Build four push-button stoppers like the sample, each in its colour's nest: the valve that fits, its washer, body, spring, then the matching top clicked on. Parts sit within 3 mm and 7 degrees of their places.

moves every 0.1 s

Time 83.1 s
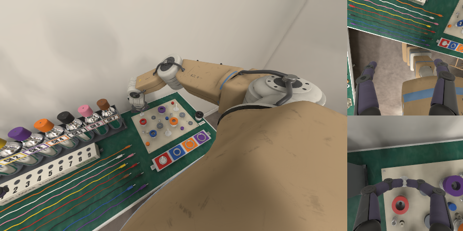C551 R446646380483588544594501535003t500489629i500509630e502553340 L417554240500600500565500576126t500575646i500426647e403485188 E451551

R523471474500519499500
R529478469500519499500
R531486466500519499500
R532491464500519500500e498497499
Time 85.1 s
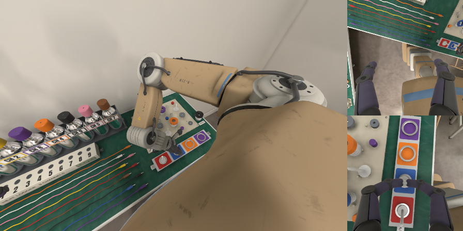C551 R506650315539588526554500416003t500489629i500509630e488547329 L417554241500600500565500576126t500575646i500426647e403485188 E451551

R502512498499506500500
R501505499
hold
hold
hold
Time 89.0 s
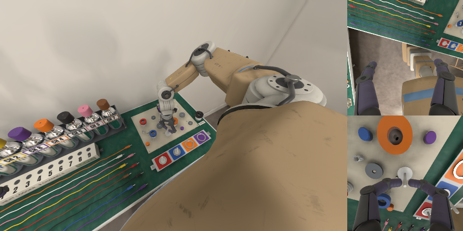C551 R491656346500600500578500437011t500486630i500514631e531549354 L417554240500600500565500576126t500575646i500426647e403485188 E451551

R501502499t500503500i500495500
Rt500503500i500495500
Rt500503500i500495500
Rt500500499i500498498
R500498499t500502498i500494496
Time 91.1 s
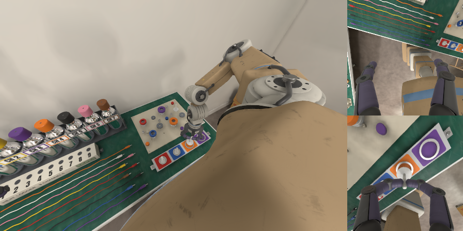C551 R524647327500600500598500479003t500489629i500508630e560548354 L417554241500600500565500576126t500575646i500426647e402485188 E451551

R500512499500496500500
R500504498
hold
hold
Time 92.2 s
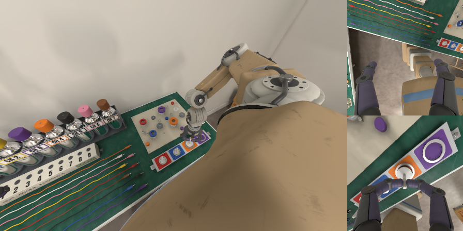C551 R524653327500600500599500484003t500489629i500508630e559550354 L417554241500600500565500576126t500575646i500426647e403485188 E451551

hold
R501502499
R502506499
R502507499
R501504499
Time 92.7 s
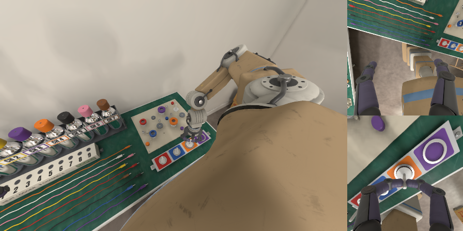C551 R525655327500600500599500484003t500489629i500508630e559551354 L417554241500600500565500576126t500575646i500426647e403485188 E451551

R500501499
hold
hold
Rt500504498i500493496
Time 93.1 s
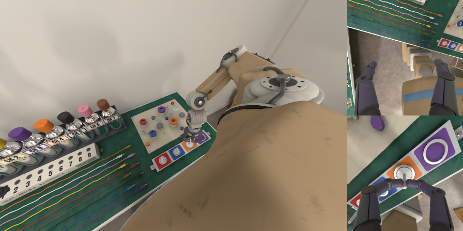C551 R525656327500600500599500484003t500489629i500508630e559552354 L417554241500600500565500576126t500575646i500426647e403485188 E451551

R500500498t500501499i500497499
Rt500499500i500501500
R501497499t500497500i500503500
R500488502501500500500t500495500i500505500
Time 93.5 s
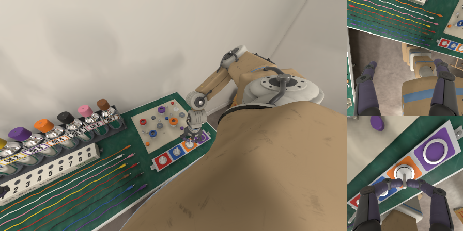C551 R525656327500600500599500484006t500487629i500510630e559552354 L417554241500600500565500576126t500575646i500426647e403485188 E451551

R498479507502500500500t500492501i500509500
R493481522503500500500t500495501
R489487538504500499500t500498501i500505501
R487492547504500499500
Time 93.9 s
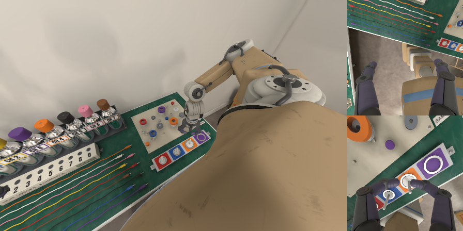C551 R522649336500600504599501484021t500481630i500518630e561547354 L417554241500600500565500576126t500575646i500426647e403485188 E451551

R486495550505500499500
R486497551505500499500
R485497550505500499500e484494504
R486497549505500499500
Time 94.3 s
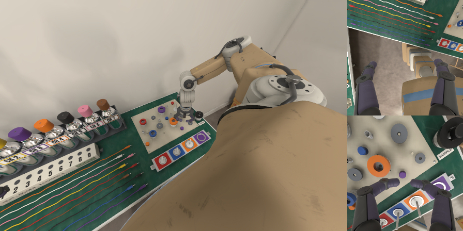C551 R515648361502599510599500484021t500481630i500518631e558545355 L417554240500600500565500576126t500575646i500426647e403485188 E451551

R485498550505500500500
R486498550505500500500
R486498550506500499500
R486498550506500499500
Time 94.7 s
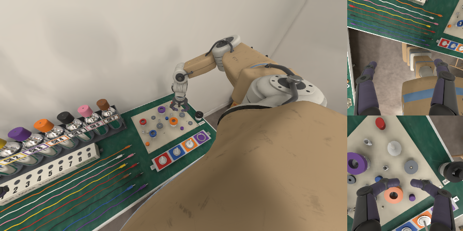C551 R510648383503599517599500484021t500481630i500518631e549545356 L417554240500600500565500576126t500575646i500426647e403485188 E451551

R486499547506500499500
R488500540506500500500
R491502531505500500500
R496503518504500499500
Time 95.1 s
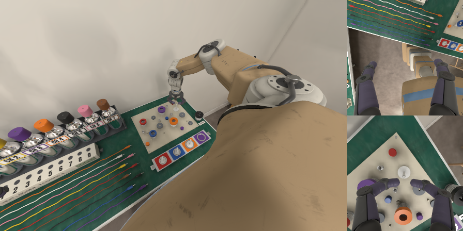C551 R505649399503597523599500484021t500481630i500518631e538547355 L417554240500600500565500576126t500575646i500426647e403485187 E451551

R499503507
R500502500
R500501499
hold
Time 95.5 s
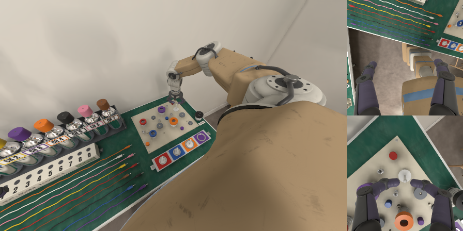C551 R505650401504597524599500484021t500481630i500518631e536549355 L417554240500600500565500576126t500575646i500426647e403485187 E451551

hold
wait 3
R501497497
hold
hold
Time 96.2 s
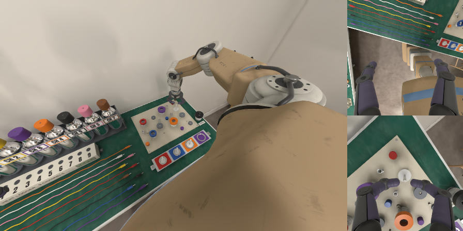C551 R505650400504597524599500484021t500481630i500518631e536549355 L417554240500600500565500576126t500575646i500426647e403485187 E451551

hold
R500508499t500507500i500495500
R500517498
R501515498i500495500
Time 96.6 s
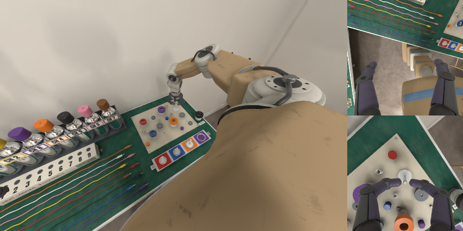C551 R505654400504597524599500484013t500486630i500515631e534552354 L417554240500600500565500576126t500575646i500426647e403485188 E451551

R501507498t500503500i500495500
R501501499t500502500i500495500
Rt500503500i500495500
R500498498t500499499i500499499
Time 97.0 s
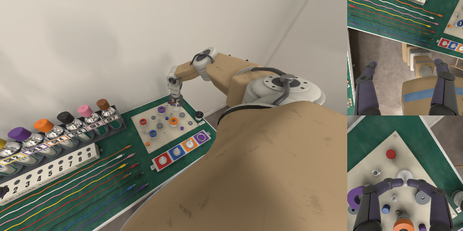C551 R505656400504597524599500484005t500489631i500511631e534553354 L417554240500600500565500576126t500575646i500426647e403485188 E451551

Rt500501498i500496497
Rt500504497i500492495
Rt500506496i500491494
R501493498500501500500i500492496
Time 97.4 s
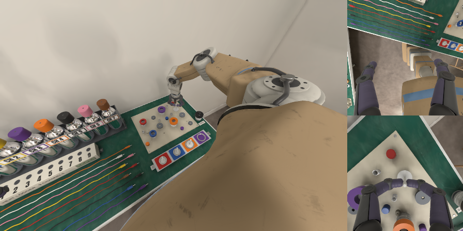C551 R505656400504597524599500484003t500489629i500509630e534553354 L417554240500600500565500576126t500575646i500426647e403485187 E451551

R501486498500503500500t500506497i500491496
R501476497500507500500
R503470493500509500500
R513476478500511500500
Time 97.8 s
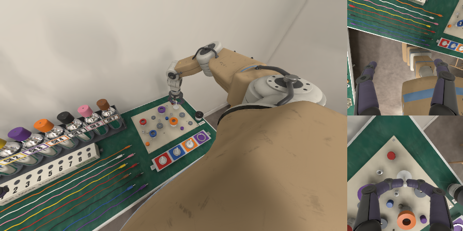C551 R506648399506597524597500476003t500489629i500509630e537548355 L417554240500600500565500576126t500575646i500426647e403485187 E451551

R523487463500511500500
R529495455500512500500e534492501
R530498454500512500500e529495499
R531499452499511500500
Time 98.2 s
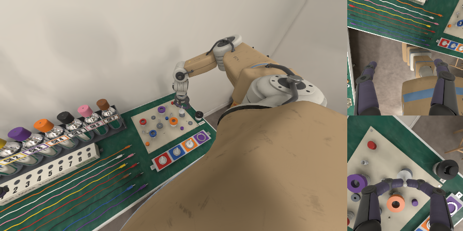C551 R515645385509597523592501462003t500489629i500509630e551544356 L417554240500600500565500576126t500575646i500426647e403485188 E451551

R529499454499511500500
R529499453499511499500
R529499453499511499500
R529499454500511500500
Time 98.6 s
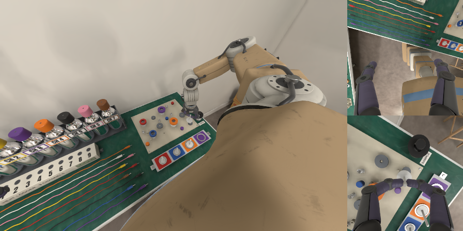C551 R529646363513597521584501446003t500489629i500509630e562545354 L417554240500600500565500576126t500575646i500426647e403485188 E451551

R529499454500512500500
R529499454499512500500
R528500456499512499500e506503499
R522507466499511499500e498505500
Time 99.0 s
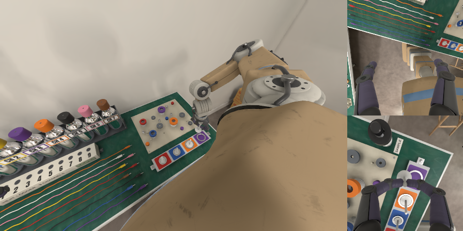C551 R539646347515597519575501434003t500489629i500509630e567547352 L417554241500600500565500576126t500575646i500426647e403485188 E451551

R513514479500510500500
R506515489500508500500
R502510496
R500504499
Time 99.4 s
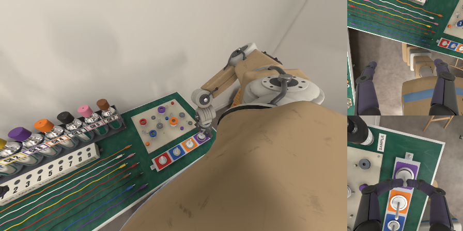C551 R544651339518597517566501425003t500489629i500509630e565550352 L417554241500600500565500576126t500575646i500426647e403485188 E451551

hold
R500499499
hold
hold
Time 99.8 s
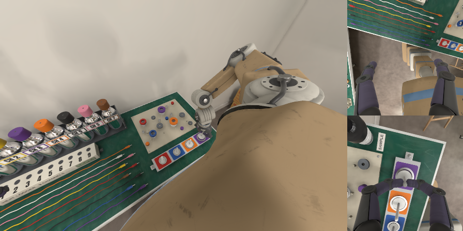C551 R544652339518597516566500425003t500489629i500509630e565550352 L417554241500600500565500576126t500575646i500426647e403485188 E451551

R501502498
R501505498
R501505498
R500504498
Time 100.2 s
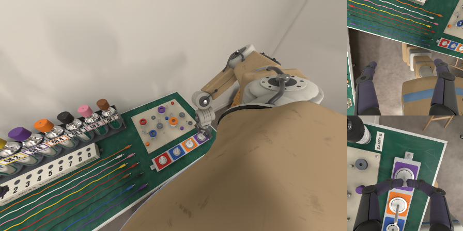C551 R545654339518597516566500425003t500489629i500509630e565551352 L417554241500600500565500576126t500575646i500426647e403485188 E451551

hold
hold
hold
R500499499t500503499i500495498
Rt500500501i500499500
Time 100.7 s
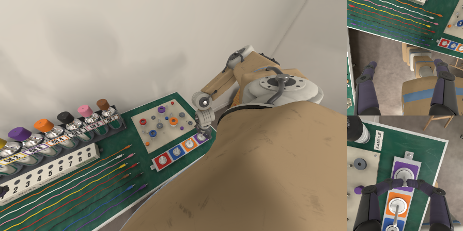C551 R545655339518597516566500425003t500489629i500509630e565551352 L417554241500600500565500576126t500575646i500426647e403485188 E451551

Rt500498500i500502500
R500496499500501500500t500496499i500504499
R500487500500503500500t500490500i500511500
R499477503499505501500t500482502i500519500
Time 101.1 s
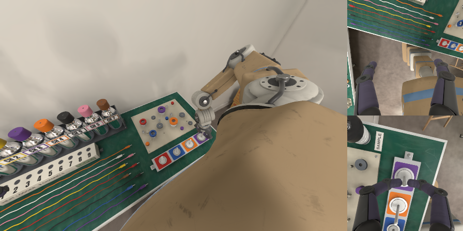C551 R545653339518597516565500424013t500484630i500514630e565550352 L417554241500600500565500576126t500575646i500426647e403485188 E451551

R493475513499510503500t500487501i500515500
R486480524498515505500
R483488532498517506500
R482494535498517506500
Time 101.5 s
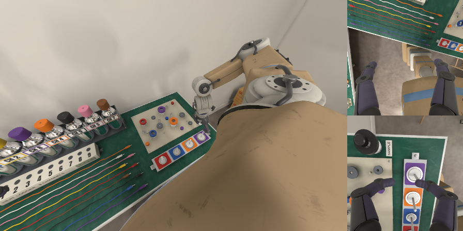C551 R541646346515598511552502414040t500471631i500528630e571545351 L417554241500600500565500576126t500575646i500426647e403485188 E451551

R481500535498517506500
R481506534498517506500
R484516530498517506500
R488525523498517506500
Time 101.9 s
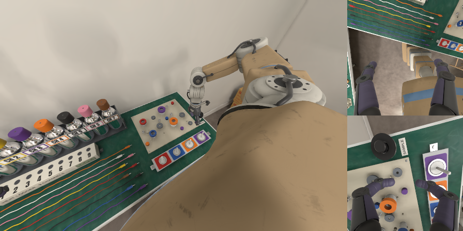C551 R533647361508600504528502404041t500471631i500528630e568545352 L417554240500600500565500576126t500575646i500426647e403485188 E451551

R492530515499517506500
R496529507499517506500
R499520501499511504500
R501511499500506502500
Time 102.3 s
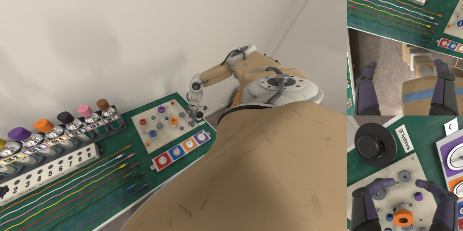C551 R530660367501600500504500400041t500471631i500528630e564551352 L417554240500600500565500576126t500575646i500426647e403485187 E451551

R500504499
R500500499
hold
hold
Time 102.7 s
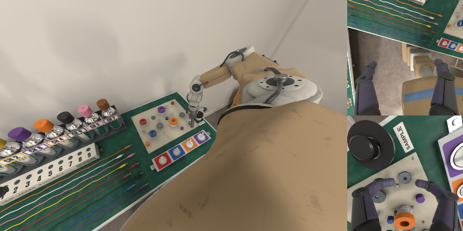C551 R530662367500600500502500400041t500471631i500528630e564552352 L417554240500600500565500576126t500575646i500426647e403485188 E451551

R500502499e496498501
R500506499
R500507499
R500506498
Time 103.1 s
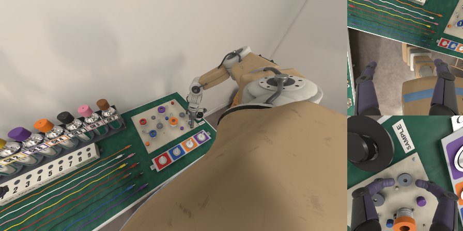C551 R530665367500600500502500400041t500471631i500528630e562552353 L417554240500600500565500576126t500575646i500426647e403485188 E451551

R500503498
hold
hold
R500499499t500508499i500494500
R500500499t500514499i500488500
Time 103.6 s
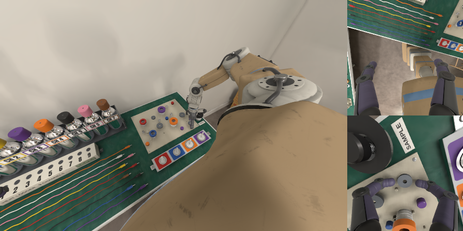C551 R529666367500600500502500400040t500471631i500528630e561553353 L417554240500600500565500576126t500575646i500426647e403485188 E451551

R500500499
Rt500505500i500492500
Rt500496499i500498498
Rt500498498i500494497
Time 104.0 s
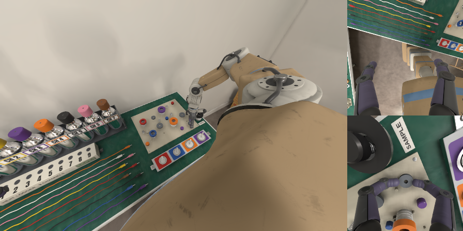C551 R529666367500600500502500400025t500480631i500522631e561553353 L417554240500600500565500576126t500575646i500426647e403485188 E451551

Rt500498498i500496497
R501497499t500503499i500495499
R500493499500498500500
R500487498500495500500
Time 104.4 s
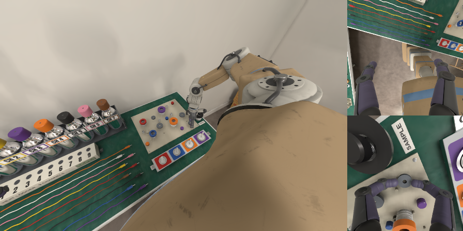C551 R530665367500600500503500400025t500478629i500520630e562553353 L417554240500600500565500576126t500575646i500426647e403485188 E451551

R498477496500491500500t500504499i500495499
R496468493500487500500t500505499i500494498
R490464484500486500500t500505498i500493497
R484466475500485500500t500506498i500491496
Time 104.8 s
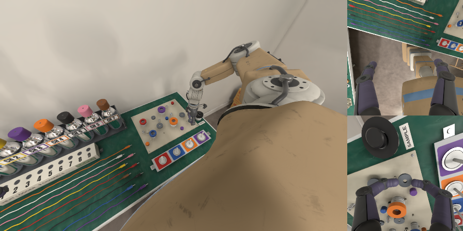C551 R528656365500600500516500401024t500479630i500520631e566547352 L417554240500600500565500576126t500575646i500426647e403485188 E451551

R478472467500485500500
R475482462500485500500
R473488459500485500500
R473493459499485500500e468500507
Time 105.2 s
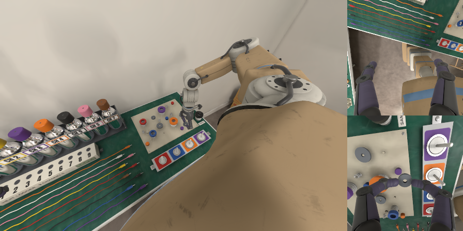C551 R517646349499600501541501409024t500479630i500520631e562546354 L417554240500600500565500576126t500575646i500426647e403485188 E451551

R473497459499485499500e461502507
R472498458500485500500
R472499458500485500500
R472498458499485500500
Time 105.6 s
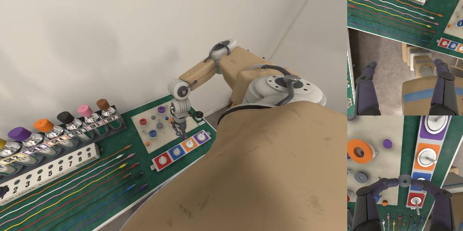C551 R505645332500600501560501420024t500479630i500520631e544548356 L417554240500600500565500576126t500575646i500426647e403485188 E451551

R473498459499485500500
R473499458499485500500
R472499458500485500500
R473499460500485500500e447505480
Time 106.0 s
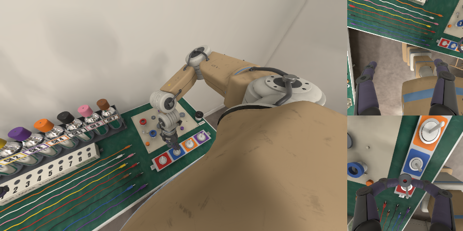C551 R495645317500600500574500433024t500479630i500520631e523552352 L417554240500600500565500576126t500575646i500426647e403485188 E451551

R477501463500485500500
R482502471500486501500
R489504483500491501500
R495505492500495500500
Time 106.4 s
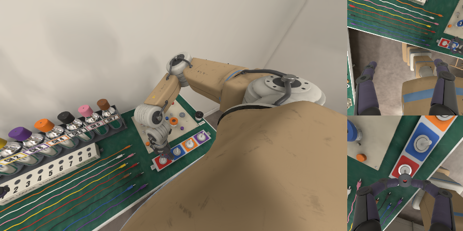C551 R486646304500600500586500449024t500479630i500520631e508554345 L417554241500600500565500576126t500575646i500426647e403485188 E451551

R500503497
hold
hold
hold
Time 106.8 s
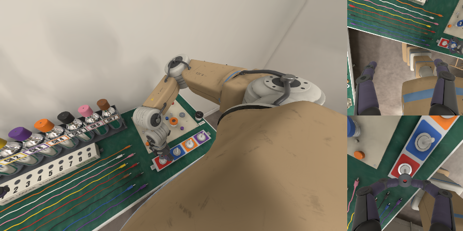C551 R485648303500600500588500452024t500479630i500520631e507555344 L417554240500600500565500576126t500575646i500426647e403485188 E451551

hold
hold
R501499501
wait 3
R501500499
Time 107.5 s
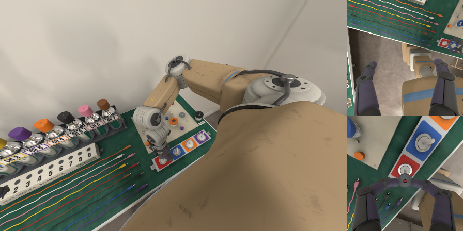C551 R485648303500600500588500452024t500479630i500520631e508555344 L417554240500600500565500576126t500575646i500426647e403485188 E451551

R501501499
R501504499
R501507500
R501513500
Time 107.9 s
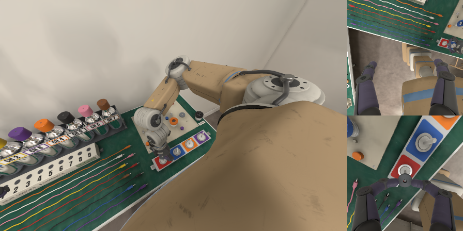C551 R486650303500600500588500452024t500479630i500520631e508556344 L417554240500600500565500576126t500575646i500426647e403485188 E451551

R501518500
R501522499
R501522499
R501518499
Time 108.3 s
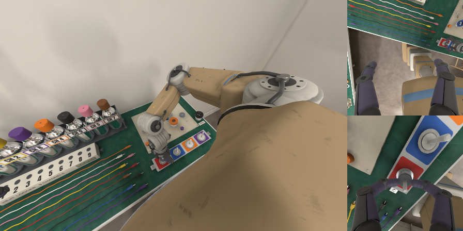C551 R486659303500600500588500452024t500479630i500520631e509563342 L417554240500600500565500576126t500575646i500426647e403485188 E451551

R501511499
R501505500
hold
hold
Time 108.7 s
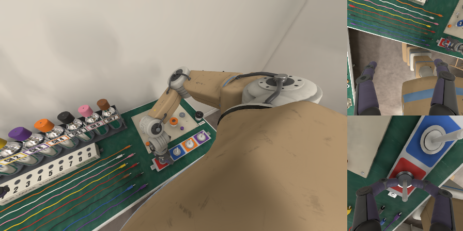C551 R486663303500600500588500452024t500479631i500520631e510565342 L417554240500600500565500576126t500575646i500426647e403485188 E451551

hold
R501498499t500503498i500495498
Rt500500499i500499500
R500498499t500498500i500502500
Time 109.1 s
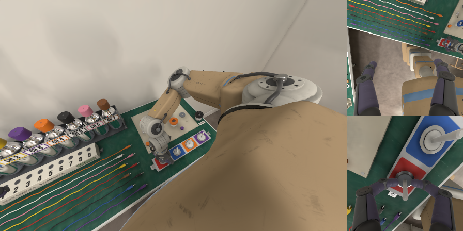C551 R486662303500600500588500452024t500479630i500520631e510565342 L417554241500600500565500576126t500575646i500426647e403485188 E451551

R500496500t500496500i500505500
R501486500501499500500t500492500i500509500
R501475501502498500500t500494500i500507500
R497468509503496499500
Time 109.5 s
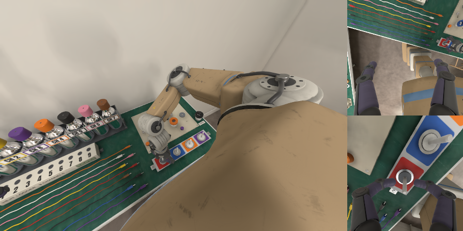C551 R486659303500600501588500453036t500473630i500526631e509562343 L417554240500600500565500576126t500575646i500426647e403485188 E451551

R494468520504494499500
R490478534505493499500
R487489546505492498500e506479509
R486497551505492498500
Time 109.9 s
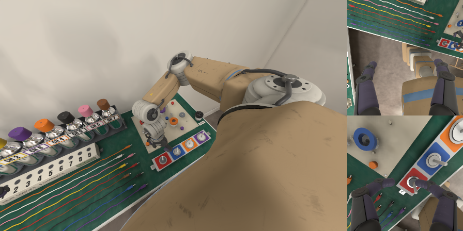C551 R482648314501600507592502461041t500471630i500528631e510552346 L417554241500600500565500576126t500575646i500426647e403485188 E451551

R486499553506492499500
R486499551506493499500
R486498552506493499500
R486498551506493499500
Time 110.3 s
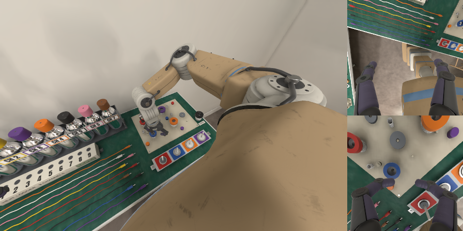C551 R475648339502599515596502472041t500471630i500528631e512548348 L417554240500600500565500576126t500575646i500426647e403485188 E451551

R485498552506492499500
R486499550506492499500
R486499551506492500500
R486499551506493500500
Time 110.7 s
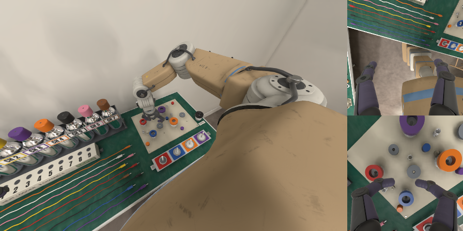C551 R469648362502597523599502483041t500471630i500528631e510547347 L417554240500600500565500576126t500575646i500426647e403485188 E451551

R486501548506493499500
R488515538506492499500
R492530527506492500500
R496536514506492500500e489539480
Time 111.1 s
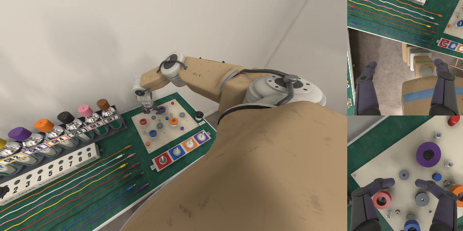C551 R464655380501595530600501494041t500471630i500528631e504554342 L417554240500600500565500576126t500575646i500426647e403485188 E451551

R499531502506493499500e494534482
R502523497505495499500e496524486
R501513497
R501505498501499501500
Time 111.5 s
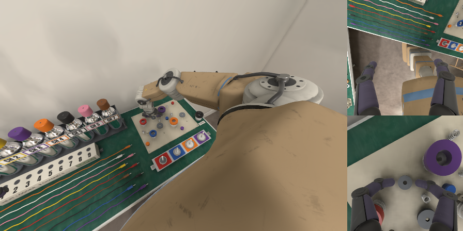C551 R464665381500593536600500502041t500471630i500528631e502564336 L417554240500600500565500576126t500575646i500426647e403485188 E451551

hold
hold
hold
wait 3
R502497498
